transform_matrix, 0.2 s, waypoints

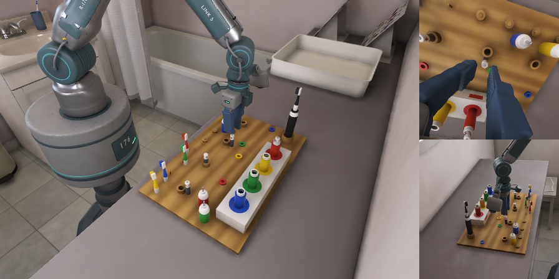R 558 69 97, 0 1 -100, 34 94 1, 24. Camera 666 -602 616, -21 73 -65, 96 28 0
matrix: -0.942 0.336 0.002 0.558 0.336 0.942 0.005 0.069 0.000 0.006 -1.000 0.097; gripper: 0.024

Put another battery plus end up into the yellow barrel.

matrix: -0.953 0.303 -0.003 0.557 0.303 0.953 -0.004 0.069 0.002 -0.005 -1.000 0.085
